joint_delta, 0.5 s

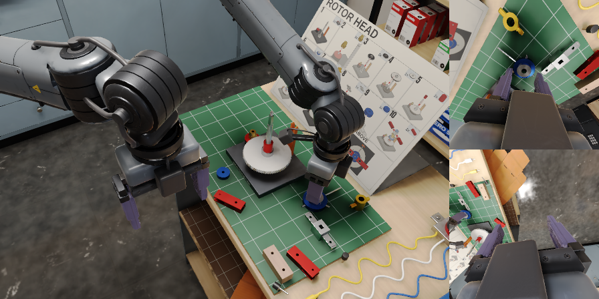R joints 8 -5 -40 91 8 -101 33, 391 29 1127, 0 0 -100, 0 -100 0, 94. L joints -2 4 17 66 -10 -65 23, 361 368 903, 0 0 -100, 51 -86 0, 48. Torso joints 785. Base. Camera 723 -54 1619, -58 31 -75, 48 88 0

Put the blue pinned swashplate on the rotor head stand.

L524512480424514555492500 B500500500
